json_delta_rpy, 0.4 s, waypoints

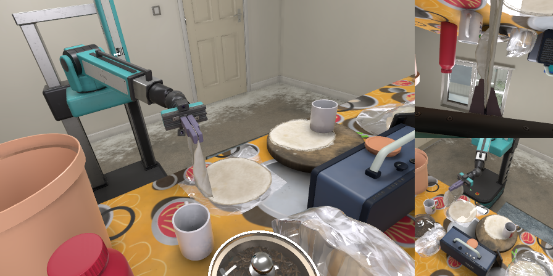R 832 173 949, 98 -18 -1, 18 98 0, 2. Camera 1330 -21 1246, -79 35 -50, 47 87 -12

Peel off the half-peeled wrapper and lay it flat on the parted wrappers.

{"arm": {"position": {"x": 2.9, "y": 18.4, "z": -5.5}, "rotation": {"roll": 0.0, "pitch": 0.0, "yaw": 0.1}}}
